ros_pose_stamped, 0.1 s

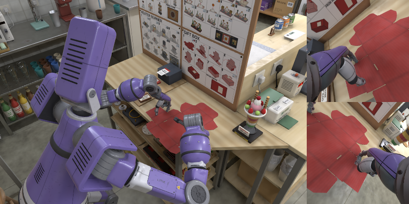R 503 -167 874, -24 -4 -97, 96 15 -24, 0, tips 33 78 95, 29 111 121, 5 40 64, -10 38 59. L 530 122 874, -24 0 -97, -97 1 24, 40, tips 15 -9 125, 15 -84 125, 6 -44 74, -10 -40 66. Base. Camera -55 -660 1800, 42 62 -66, 80 -60 -6
right_pose: {position: {x: 0.5026, y: -0.1673, z: 0.8740}, orientation: {x: -0.646, y: -0.754, z: 0.094, w: 0.078}}
right_gripper: {position: 0.0000}
right_thumb: {thumb_x: 0.0332, thumb_y: 0.0781, thumb_z: 0.0950}
right_index: {index_x: 0.0289, index_y: 0.1106, index_z: 0.1209}
right_middle: {middle_x: 0.0054, middle_y: 0.0402, middle_z: 0.0640}
right_ring: {ring_x: -0.0099, ring_y: 0.0377, ring_z: 0.0586}
left_pose: {position: {x: 0.5297, y: 0.1220, z: 0.8738}, orientation: {x: 0.696, y: -0.707, z: -0.088, w: 0.086}}
left_gripper: {position: 0.0399}
left_thumb: {thumb_x: 0.0152, thumb_y: -0.0091, thumb_z: 0.1247}
left_index: {index_x: 0.0148, index_y: -0.0845, index_z: 0.1253}
left_middle: {middle_x: 0.0061, middle_y: -0.0437, middle_z: 0.0744}
left_ring: {ring_x: -0.0099, ring_y: -0.0399, ring_z: 0.0661}
base: {forward: 0.0000, left: 0.0000, turn_left: 0.000}

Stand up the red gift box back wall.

right_pose: {position: {x: 0.4783, y: -0.1648, z: 0.8710}, orientation: {x: -0.639, y: -0.758, z: 0.102, w: 0.082}}
right_gripper: {position: 0.0005}
right_index: {index_x: 0.0289, index_y: 0.1056, index_z: 0.1229}
right_middle: {middle_x: 0.0055, middle_y: 0.0395, middle_z: 0.0646}
right_ring: {ring_x: -0.0100, ring_y: 0.0380, ring_z: 0.0590}
left_pose: {position: {x: 0.5050, y: 0.1256, z: 0.8709}, orientation: {x: 0.696, y: -0.706, z: -0.094, w: 0.090}}
left_gripper: {position: 0.0392}
left_thumb: {thumb_x: 0.0153, thumb_y: -0.0089, thumb_z: 0.1247}
left_index: {index_x: 0.0156, index_y: -0.0830, index_z: 0.1253}
left_middle: {middle_x: 0.0061, middle_y: -0.0436, middle_z: 0.0738}
left_ring: {ring_x: -0.0099, ring_y: -0.0399, ring_z: 0.0655}
base: {forward: -0.0001, left: 0.0000, turn_left: 0.000}
